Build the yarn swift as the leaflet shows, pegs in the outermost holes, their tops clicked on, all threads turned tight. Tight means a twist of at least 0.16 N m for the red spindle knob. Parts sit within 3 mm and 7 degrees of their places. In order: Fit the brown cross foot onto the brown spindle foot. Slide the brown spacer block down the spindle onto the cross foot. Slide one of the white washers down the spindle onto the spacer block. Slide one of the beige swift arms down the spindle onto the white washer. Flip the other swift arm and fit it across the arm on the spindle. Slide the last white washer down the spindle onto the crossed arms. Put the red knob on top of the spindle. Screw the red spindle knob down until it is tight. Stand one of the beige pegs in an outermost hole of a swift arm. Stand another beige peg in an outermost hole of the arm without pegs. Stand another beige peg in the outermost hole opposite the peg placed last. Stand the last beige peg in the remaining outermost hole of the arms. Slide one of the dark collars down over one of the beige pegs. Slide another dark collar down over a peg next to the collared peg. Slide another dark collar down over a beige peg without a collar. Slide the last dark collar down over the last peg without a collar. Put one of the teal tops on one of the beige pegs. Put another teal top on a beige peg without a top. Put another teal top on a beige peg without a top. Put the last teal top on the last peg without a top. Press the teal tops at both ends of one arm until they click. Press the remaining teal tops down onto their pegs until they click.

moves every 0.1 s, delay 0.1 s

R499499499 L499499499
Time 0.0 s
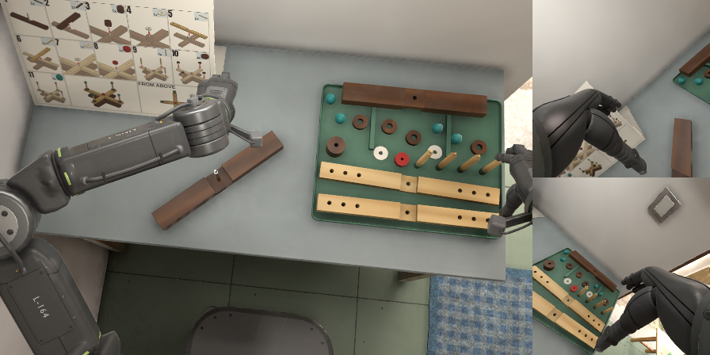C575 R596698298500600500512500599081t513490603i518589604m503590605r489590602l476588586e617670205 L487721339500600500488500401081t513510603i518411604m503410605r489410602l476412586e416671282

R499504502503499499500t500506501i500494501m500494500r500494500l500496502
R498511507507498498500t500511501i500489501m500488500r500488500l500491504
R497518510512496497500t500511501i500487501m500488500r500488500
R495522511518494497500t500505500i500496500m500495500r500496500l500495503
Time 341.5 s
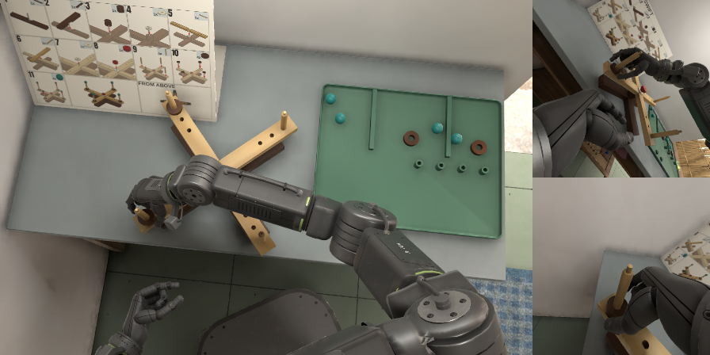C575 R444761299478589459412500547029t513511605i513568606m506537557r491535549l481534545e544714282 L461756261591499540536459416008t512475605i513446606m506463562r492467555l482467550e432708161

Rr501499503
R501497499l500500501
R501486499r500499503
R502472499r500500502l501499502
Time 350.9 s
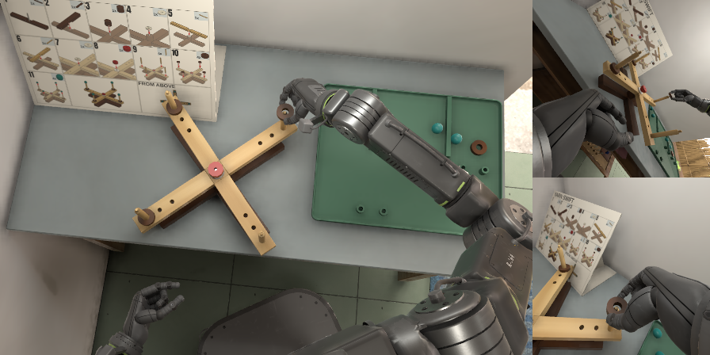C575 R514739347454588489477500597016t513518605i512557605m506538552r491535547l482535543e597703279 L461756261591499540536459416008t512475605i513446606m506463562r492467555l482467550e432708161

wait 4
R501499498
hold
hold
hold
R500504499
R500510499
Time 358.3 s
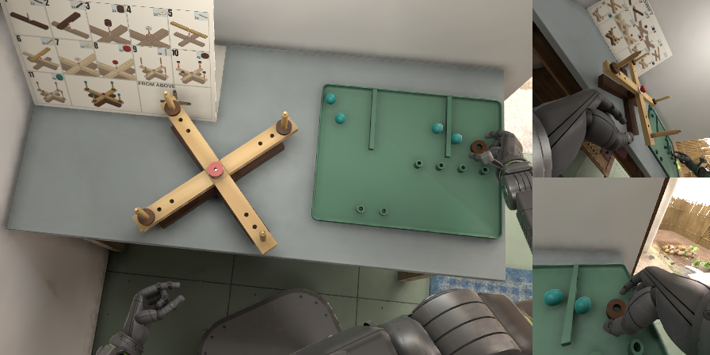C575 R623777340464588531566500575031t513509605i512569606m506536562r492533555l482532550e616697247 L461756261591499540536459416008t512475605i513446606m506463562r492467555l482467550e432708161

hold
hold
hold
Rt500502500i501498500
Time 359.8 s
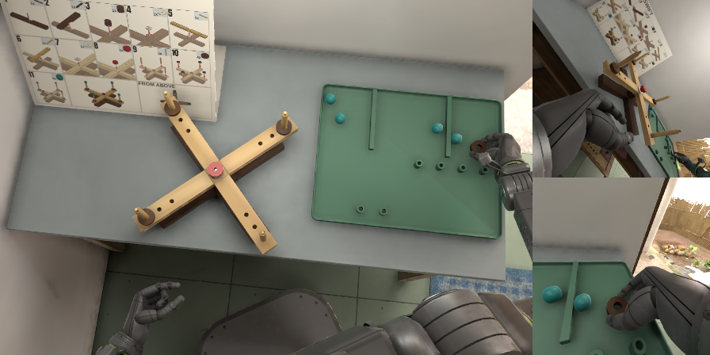C575 R623778340465588531567500575017t513517605i513558606m506536562r492533555l482532550e615698248 L461756261591499540536459416008t512475605i513446606m506463562r492467555l482467550e432708161

R500498500t501514497i502487497l501500498
R498490499t500509498i500492498m500500497r500500498l501501498
R494480497500498500500i500492498r500500498
R481472490500492500500m500500497r500500498l500500498e515482481
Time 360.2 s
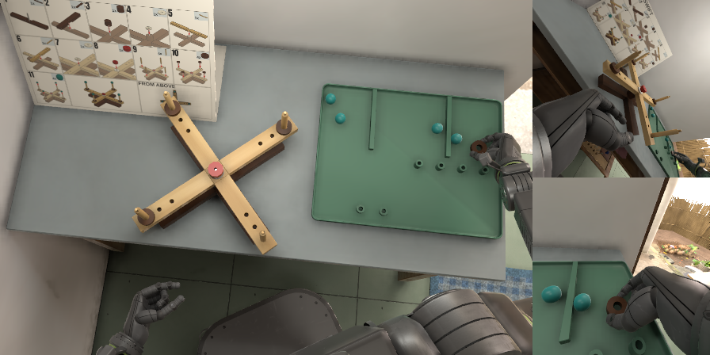C575 R623778340464588531566501575016t513518605i513558606m506536559r492534552l483533547e615697248 L461756261591499540536459416008t512475605i513446606m506463562r492467555l482467550e432708161

R466469481500485500500r500500498l500500498e520474477
R453471470500480500500t501511498i502490498m500500497r500500498e521470474
R446475462500477500500t501513497i502488497r500501498l500501498
R443478457500476501500t501514497i502486496
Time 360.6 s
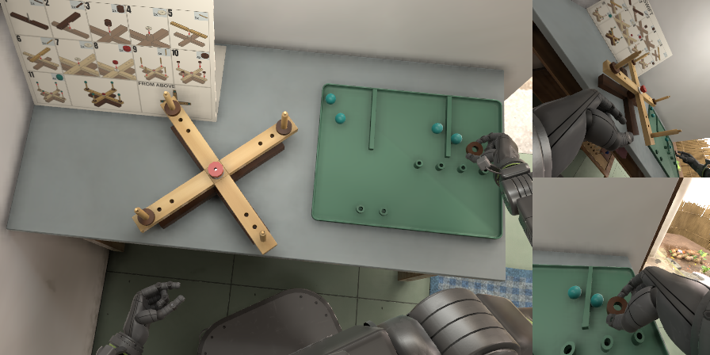C575 R616769335462589527558500582016t513518605i513558606m506536555r492534550l482533545e620692241 L461756261591499540536459416008t512475605i513446606m506463562r492467555l482467550e432708161

R443481454500476501500t501516496i502484495m500501499
R444482452500476501500t501518495i502483494r500501499l500501499
R445483450500477501500t501519495i502482494m500501499
R445483450500477501500
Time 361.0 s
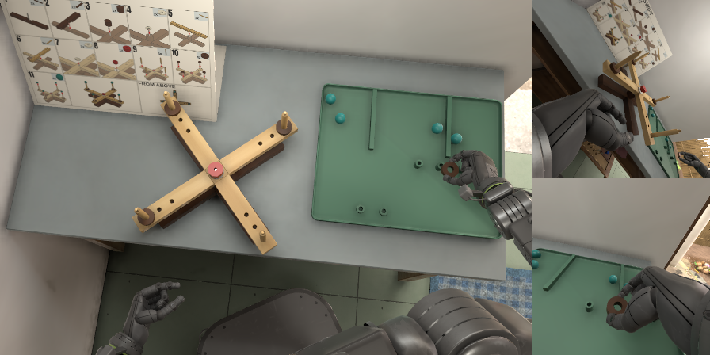C575 R599763322457589517536500593016t513518604i512557605m506537554r492535548l482534544e624684232 L461756261591499540536459416008t512475605i513446606m506463562r492467555l482467550e432708161

R445483450500477502500r499501499
R444483451499476501500e503482482
R443482453499475501500e496493476
R441481457499475501500e493500477
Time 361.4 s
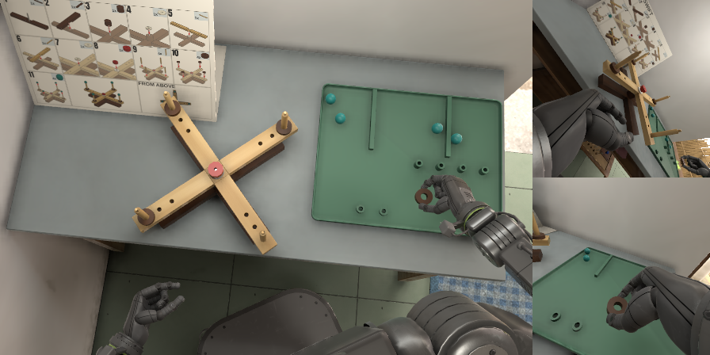C575 R582758306454589506513500599016t513518604i512557605m506538553r491536547l482535543e625677225 L461756261591499540536459416008t512475605i513446606m506463562r492467555l482467550e432708161

R439481461500474501500e494503485
R439480468500473502500e500501501
R439481475500473501500e504502515
R439480483499473501500e507505530
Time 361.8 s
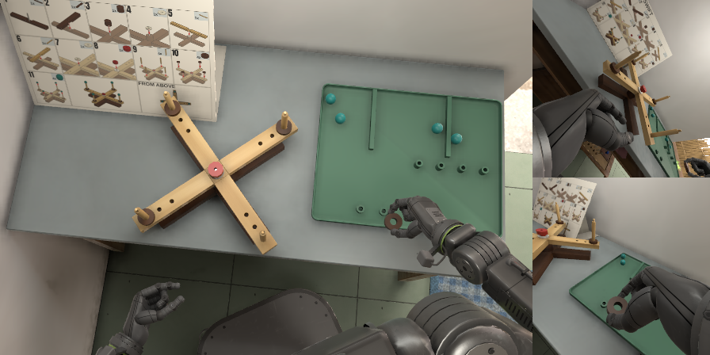C575 R564752293454589494487500599016t513518604i512557605m506538553r491536547l482535543e623678219 L461756261591499540536459416008t512475605i513446606m506463562r492467555l482467550e432708161

R440480490499473501500e507509542
R441480496499473501500
R442480502500473501500
R442480506500473501500
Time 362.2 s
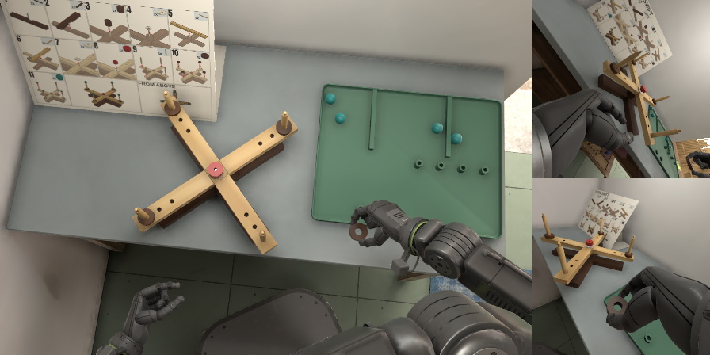C575 R546746289457588481460501591016t513518604i512557605m506538553r491536547l482535543e625681229 L461756261591499540536459416008t512475605i513446606m506463562r492467555l482467550e432708161

R443481508500474500500
R443480508500474500500
R443480507500474500500
R443481503500473500500
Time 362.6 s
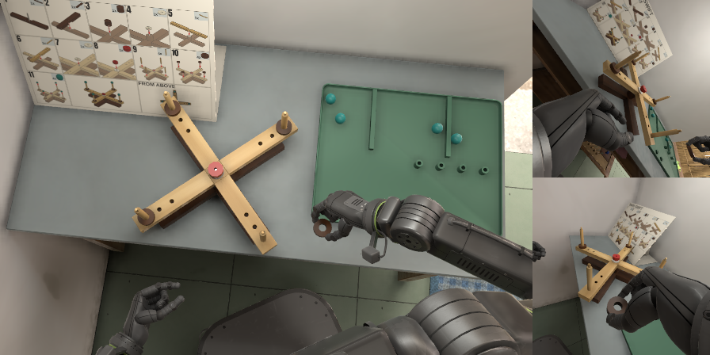C575 R528741290464588470436500577016t513518604i512557605m506538553r491536547l482535543e622687249 L461756261591499540537459416008t512475605i513446606m506463562r492467555l482467550e432708161

R443483499500474500500
R446489494500475500500
R451497490500478501500
R465507491500484501500
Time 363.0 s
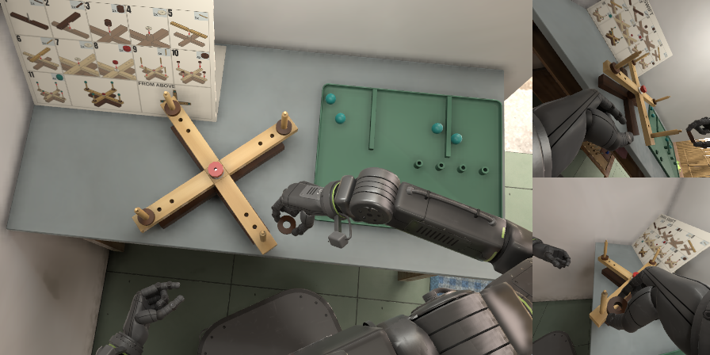C575 R511736290474588461418501557016t513518604i512557605m506538553r491536547l482535543e611698265 L461756261591499540537459417008t512475605i513446606m506463562r492467555l482467550e432708161

R480513494
R491512497
hold
R499503499500500500500t499513497i502488497
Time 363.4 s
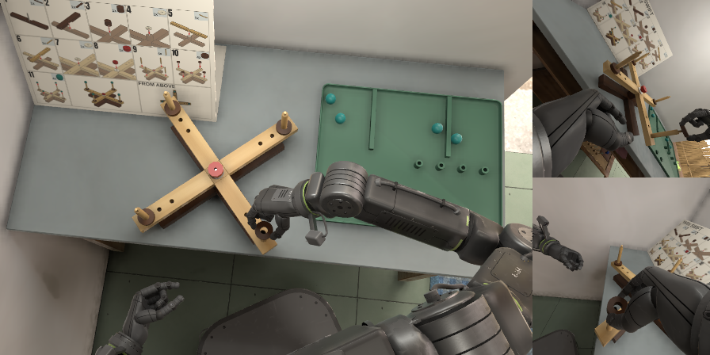C575 R503738288479588458411501545016t513518604i512557605m506538553r491536547l482535543e602704270 L461756261591499540536459416008t512475605i513446606m506463562r492467555l482467550e432708161

Rt499508498i502492498
hold
hold
R500504498
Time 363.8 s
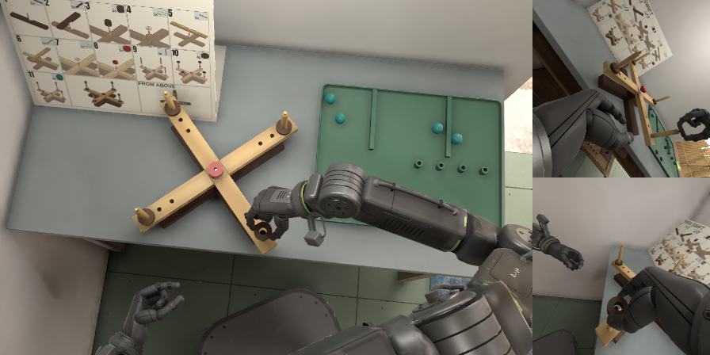C575 R502739288479588458411501545017t512518604i513558605m506538553r491536547l482535543e602704270 L461756261591499540536459416008t512475605i513446606m506463562r492467555l482467550e432708161

R500510497501500499500
R500522497
R500533498
R501543499
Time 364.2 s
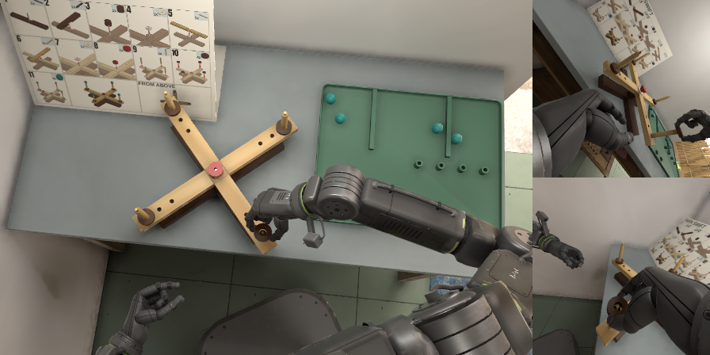C575 R502742288480588458411501545017t512518604i513557605m506538553r491536547l482535543e601705269 L461756261591499540536459416008t512475605i513446606m506463562r492467555l482467550e432708161

R501547499t501510498
R501542499t502512498i501490498
R501533499t502514497i501488497
R500520499t502516496i501486496
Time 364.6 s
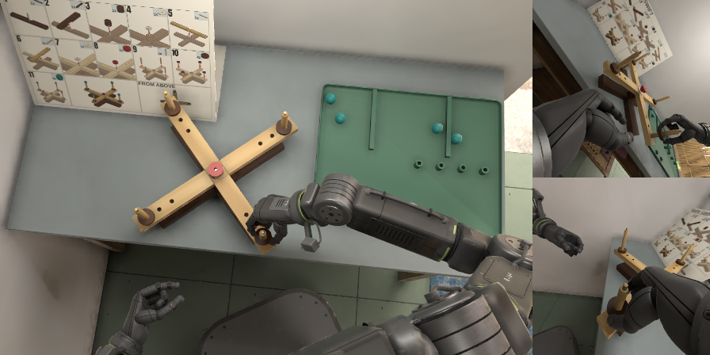C575 R502755288480588458411501545017t512518604i513558605m506538553r491536547l482535543e600708266 L461756261591499540536459416008t512475605i513446606m506463562r492467555l482467550e432708161

Rt502517496i502484495
Rt501511498i502489498
Rt500508499i501492499
hold
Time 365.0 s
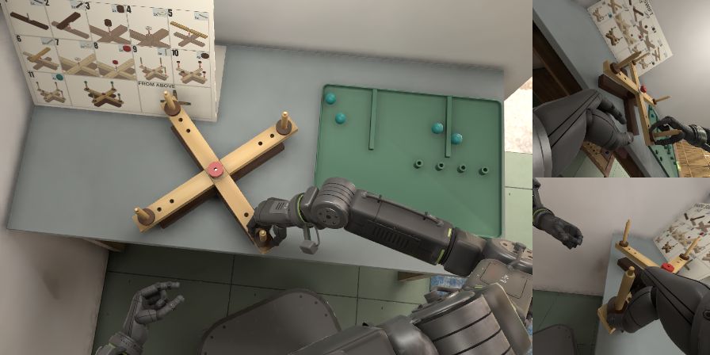C575 R502760288480589458411501545016t513519604i513558605m506538553r491536547l482535543e598709265 L461756261591499540536459416008t512475605i513446606m506463562r492467555l482467550e432708161

hold
Rt500507498i501493498
Rt500503499i500497499
Rt500499500i500501500
hold
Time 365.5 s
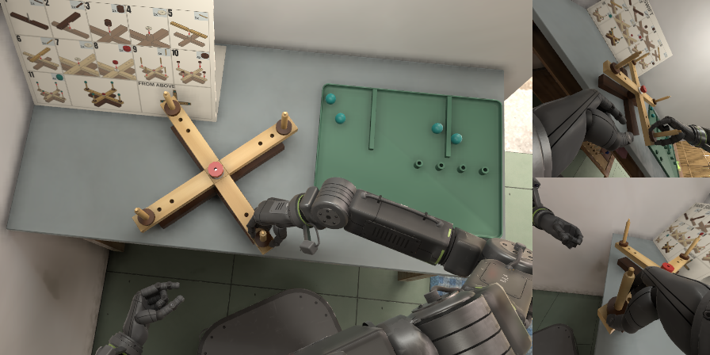C575 R502760288480589458411501545018t513517604i512558605m506538553r491536547l482535543e598709265 L461756261591499540536459416008t512475605i513446606m506463562r492467555l482467550e432708161

Rt500498500i500502500
Rt500498500i500502500
Rt500496500i500505500
Rt500492500i501511500m500499504r500498502l500499503
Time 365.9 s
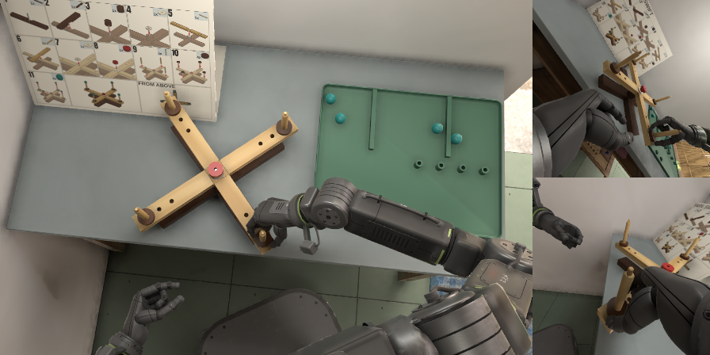C575 R502760288480589458411501545021t513515604i512561606m506538553r491536547l482535543e598709265 L461756261591499540536459416008t512475605i513446606m506463562r492467555l482467550e432708161

Rt500495500i500508500m500500505r500498505
Rm500500505r500498505l500499505
Ri500501500m499500505r500500502
R500495500m499499504r500500502l501499503
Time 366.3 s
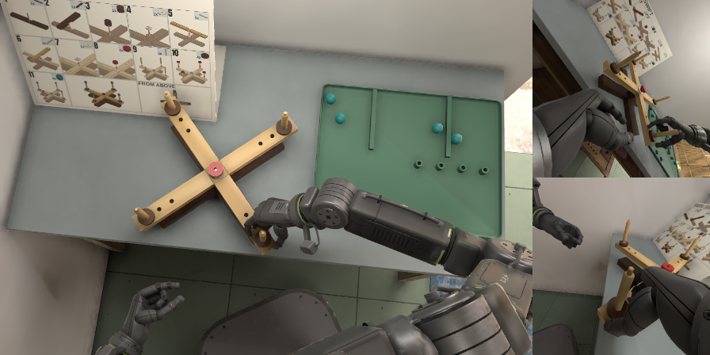C575 R502760288480589458411501545031t513510604i512569606m506537558r491533552l482534547e598709265 L461756261591499540536459416008t512475605i513446606m506463562r492467555l482467550e432708161

R500490500
R501486500m500500502r500500502e502499499
R501485499r500500502l500500501
R501489499
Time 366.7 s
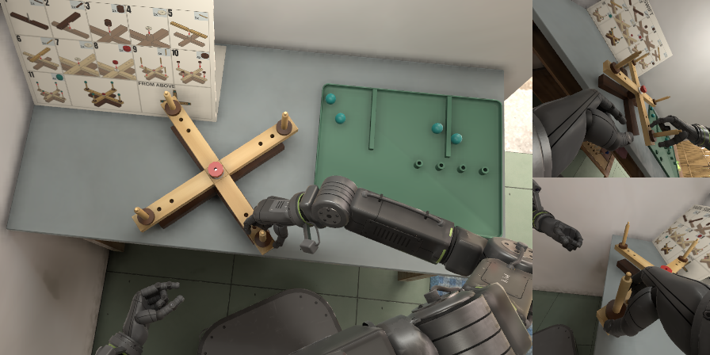C575 R502758288480589458411501545031t513509604i513569606m505537562r491534554l482533549e599708266 L461756261591499540536459416008t512475605i513446606m506463562r492467555l482467550e432708161

R500493499
Rr500500501
hold
hold
hold
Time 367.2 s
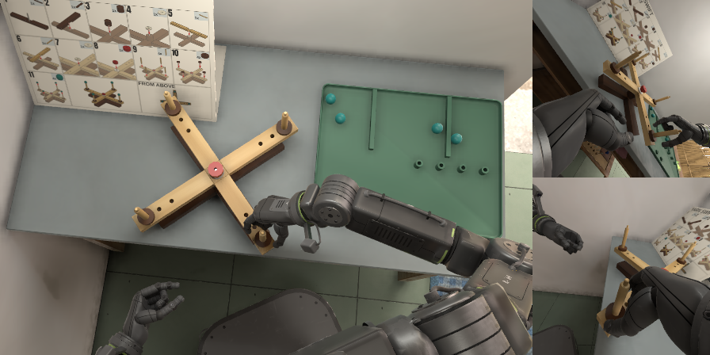C575 R502756288480589458411501545031t513509604i513569606m505537563r491533555l482533550e599708265 L461756261591499540536459416008t512475605i513446606m506463562r492467555l482467550e432708161

Rt500496501i501505501m500500507
Rt500490501i504512501m499506524
Rt500484500i505514500m499528538
Rt500485498i506513498m500548533
Rt500490498i504508498m501541517
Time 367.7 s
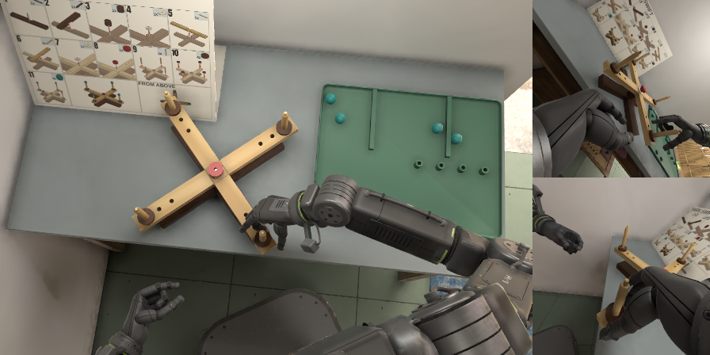C575 R502756288480589458411501545059t512496605i517583606m504552596r491533555l482533550e599708265 L461756261591499540536459416008t512475605i513446606m506463562r492467555l482467550e432708161

Rm501527503
Rm501512499
hold
R502498502500501500500t500504501i500496501m500494500
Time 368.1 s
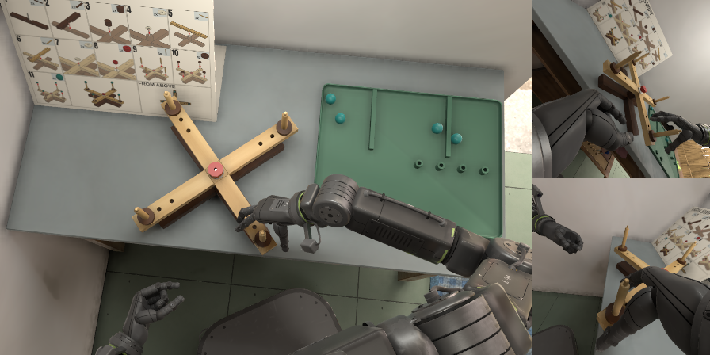C575 R502756288480589458411501545081t512490603i520589604m505589605r491533555l482533550e599708265 L461756261591499540536459416008t512475605i513446606m506463562r492467555l482467550e432708161

R506493507500504500500t500510501i500490501m500487500
R512491516501508500500t500515501i500487501m500487500
R520493529501514499500t500513500i500489500m500488500
R527499540502519499500t500511500i500489500m500488500
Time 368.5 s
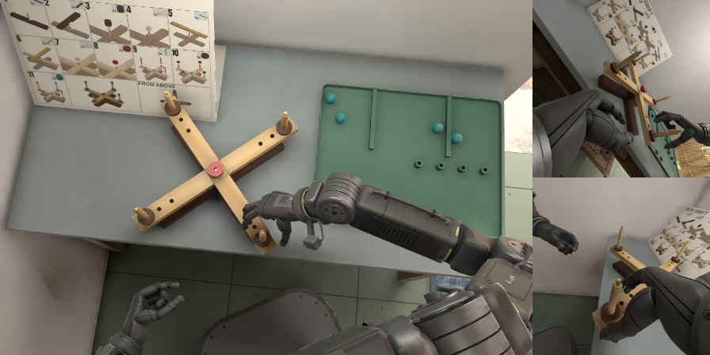C575 R504754291478589460413501549062t513502605i520577606m505576605r491533555l482533550e600707265 L461756261591499540536459416008t512475605i513446606m506463562r492467555l482467550e432708161

R532504547502522498500t500506500i500490500m500495500
R534507549503524498500t500506500i500496500m500495500
R535508550503524498500t500501500i500501500m500499500
R534508551503525498500t500506500i500499500m500496500r500500499l500500499
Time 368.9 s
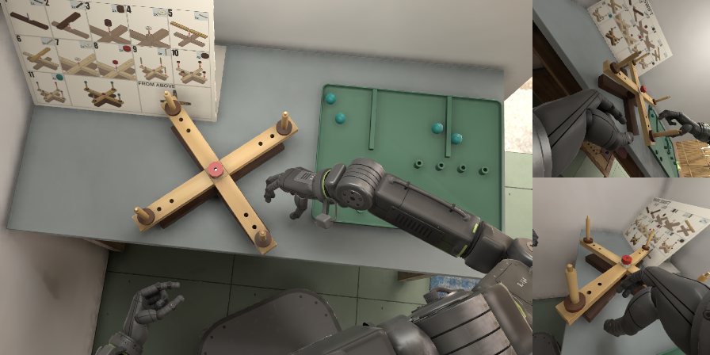C575 R513755305471590467426501568044t513511605i520568606m505567605r491533555l482533550e605704264 L461756261591499540536459416008t512475605i513446606m506463562r492467555l482467550e432708161

R534509551503525498500t500502500i500497500m500499500r500501500l501500500
R534509551502525498500t500506499i500496499m500497499
R535509551502525497500t500499500i500499500m500501500r500500501
R535509551502525497500m500501500
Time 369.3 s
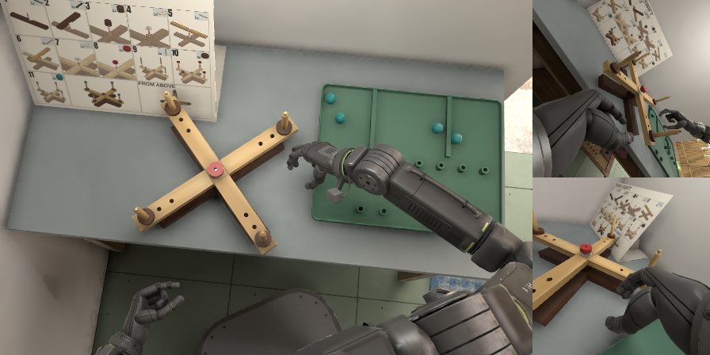C575 R524757321466591477446501584037t513515604i520565605m505565605r492534555l482533550e606704263 L461756261591499540536459416008t512475605i513446606m506463562r492467555l482467550e432708161

R534509551502525497500
R534509551502525497500t500499500
R534510550502525497500
R533510551502525497500
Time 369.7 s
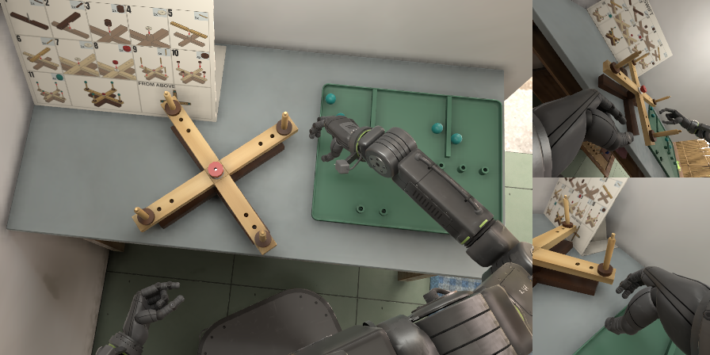C575 R534760338463592488470501595040t512513604i520566606m505566605r492534556l483533550e603706263 L461756261591499540536459416008t512475605i513446606m506463562r492467555l482467550e432708161

R533511550501525496500
R529513545501522497500
R523516535501517497500
R516516523501512498500
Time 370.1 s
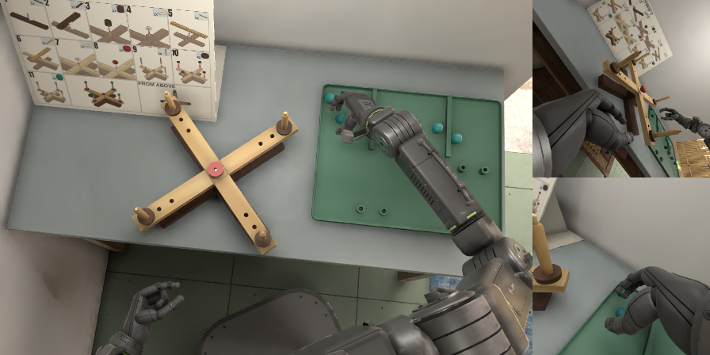C575 R544764353464593497495501600040t512513604i520566606m505566605r492534556l483533550e597710265 L461756261591499540536459416008t512475605i513446606m506463562r492467555l482467550e432708161

R508512512
hold
hold
hold
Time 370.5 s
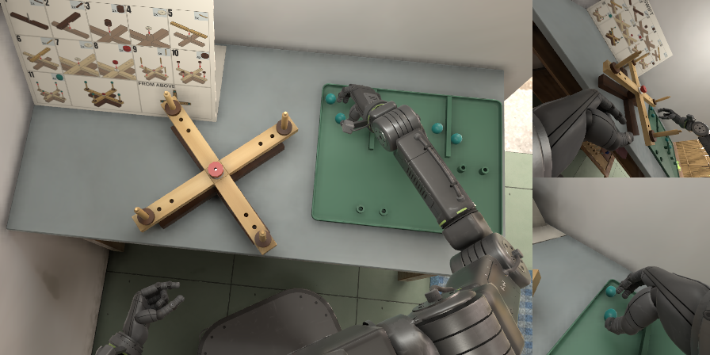C575 R547768358465594501502500600040t512513604i520566606m505566605r492534556l483533550e593711267 L461756261591499540536459416008t512475605i513446606m506463562r492467555l482467550e432708161

hold
R500506499
R501513499500500499500
R501520499
R501523499
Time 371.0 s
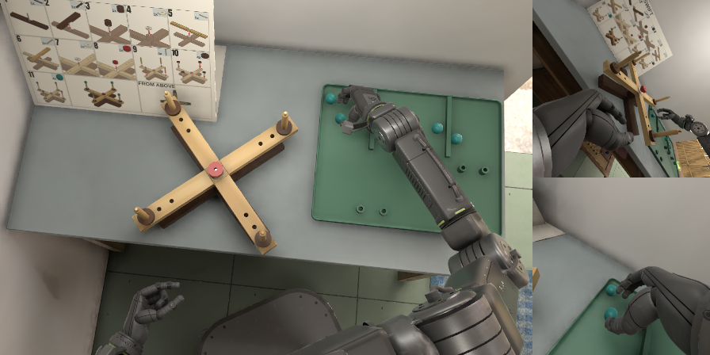C575 R547769358466594501503500600040t512513604i520566606m505566605r492534556l483533550e592712267 L461756261591499540536459416008t512475605i513446606m506463562r492467555l482467550e432708161

R500522499
R499518499
R500512499
hold
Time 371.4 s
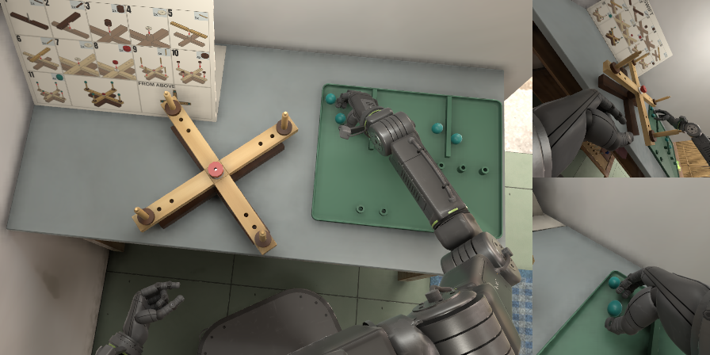C575 R547776358466594501503500600040t512513604i520566606m505566605r492534556l483533550e590713268 L461756261591499540536459416008t512475605i513446606m506463562r492467555l482467550e432708161

hold
hold
hold
Rm500500501
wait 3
